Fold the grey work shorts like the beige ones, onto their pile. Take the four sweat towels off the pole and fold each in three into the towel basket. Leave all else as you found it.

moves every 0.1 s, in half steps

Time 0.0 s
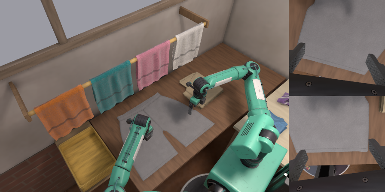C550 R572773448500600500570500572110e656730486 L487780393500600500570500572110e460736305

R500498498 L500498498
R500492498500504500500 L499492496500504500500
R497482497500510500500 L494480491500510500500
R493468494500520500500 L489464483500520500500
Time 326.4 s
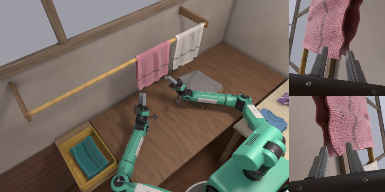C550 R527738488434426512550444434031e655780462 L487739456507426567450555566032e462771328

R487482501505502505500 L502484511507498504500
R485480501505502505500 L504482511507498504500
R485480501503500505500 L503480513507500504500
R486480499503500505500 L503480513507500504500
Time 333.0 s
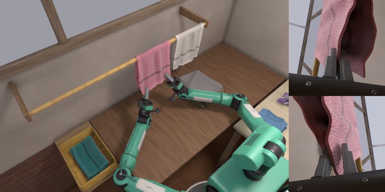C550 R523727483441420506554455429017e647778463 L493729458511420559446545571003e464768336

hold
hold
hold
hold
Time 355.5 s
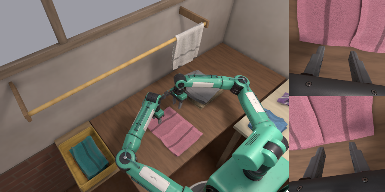C550 R544784463498600491439506579043e638740466 L508783434509600500562495422044e470742349

R488486516514500509500 L483488513512500511500
R494492507 L491494506507500506500
R500496502502500502503
hold
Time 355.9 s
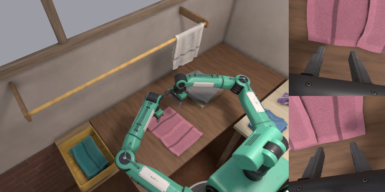C550 R543783465495600495438500579046e638739466 L506783436506600505562500422044e469741348

R500500498
hold
hold
hold
R500510498 L500510498
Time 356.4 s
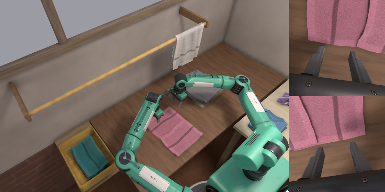C550 R543783465495600495438500579046e639739466 L506783436506600505562500422044e469741348

R500522498500500498497 L500522498
R500538502 L498538502498498500500e503514507
R497544503 L497544503498496500497
R497546505 L495546505498496500500
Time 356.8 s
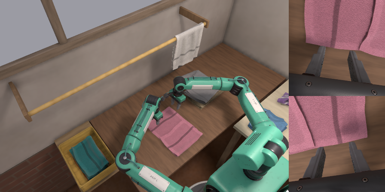C550 R543791466496600495438501579043e638742466 L505791436506600503564499423041e469744348

R494546507498500498500 L492546507
R492542509 L490542510498498500500
R490538510500498498497 L488538510498498500500
R490532510500498498500 L487534512498496500500
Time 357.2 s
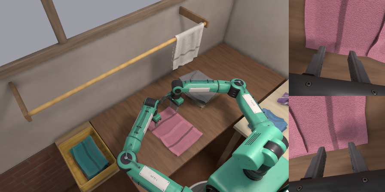C550 R540801468497600495438503578040e636747466 L503800439506600502565497424041e470749350

R489530514 L487530514
R486524519498500498500 L484526519496498499500
R480520526497500497500 L478520526495500497500
R474520533495500495500 L474518533495500495500
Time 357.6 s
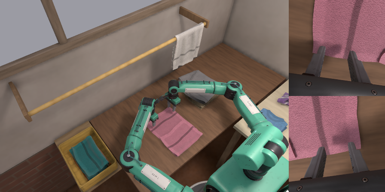C550 R537806473500600492438506578040e631750465 L499806444508600498566493425041e473752353

R472520535495500495500 L472518535497500497500
R478520526497500497500 L480520526497500497500
R488522516497502497500 L488524516497500497500e520506521
R497524505e483510494 L496524507e515508515
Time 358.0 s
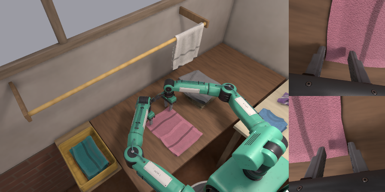C550 R533811478503599488439511578040e622753463 L495812449511599495565489425041e478754359

R500522500500500500500 L500520502
R500510498 L500512498
hold
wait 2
R502500498 L503498497
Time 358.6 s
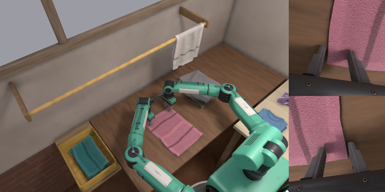C550 R532814478502599489438510578040e622754463 L494814449511599495565489425041e478755359

R502502498 L503502497
R500504498 L502504498
R500506498 L500504498
R501506496 L500504498
